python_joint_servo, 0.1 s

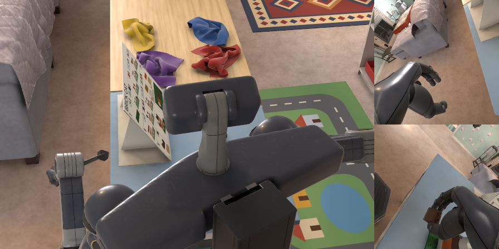R joints 93 73 -126 112 90 -37 -53, 317 -233 824, 1 0 -100, 44 90 0, 26, tips 15 26 124, 23 67 125, 6 66 125, -9 40 61, -20 39 55. L joints 39 30 -46 114 15 -98 17, 483 199 964, -1 0 -100, -100 0 1, 43, tips 15 -18 124, 24 -76 125, 6 -75 125, -10 -41 66, -21 -39 60. Torso joints 603. Base. Camera -592 418 2138, 65 -37 -66, -51 -86 -1
right.servo_j([1.618, 1.279, -2.205, 1.952, 1.565, -0.638, -0.922])
right.gripper.move(0.026)
right.move_thumb(0.015, 0.026, 0.124)
right.move_index(0.023, 0.067, 0.125)
right.move_middle(0.006, 0.066, 0.125)
right.move_ring(-0.009, 0.040, 0.061)
right.move_little(-0.020, 0.039, 0.055)
left.servo_j([0.678, 0.528, -0.802, 1.992, 0.269, -1.703, 0.301])
left.gripper.move(0.043)
left.move_thumb(0.015, -0.018, 0.124)
left.move_index(0.024, -0.076, 0.125)
left.move_middle(0.006, -0.075, 0.125)
left.move_ring(-0.010, -0.041, 0.066)
left.move_little(-0.021, -0.039, 0.060)
torso.move(0.603)
base.move(0.000, 0.000, 0.000)

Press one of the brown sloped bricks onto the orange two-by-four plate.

right.servo_j([1.614, 1.385, -2.069, 2.021, 1.683, -0.728, -0.900])
right.gripper.move(0.011)
right.move_thumb(0.018, 0.053, 0.115)
right.move_index(0.021, 0.052, 0.121)
right.move_middle(0.005, 0.051, 0.119)
right.move_ring(-0.009, 0.040, 0.058)
right.move_little(-0.021, 0.039, 0.053)
left.servo_j([0.677, 0.529, -0.802, 1.992, 0.269, -1.704, 0.301])
left.gripper.move(0.044)
left.move_thumb(0.015, -0.017, 0.124)
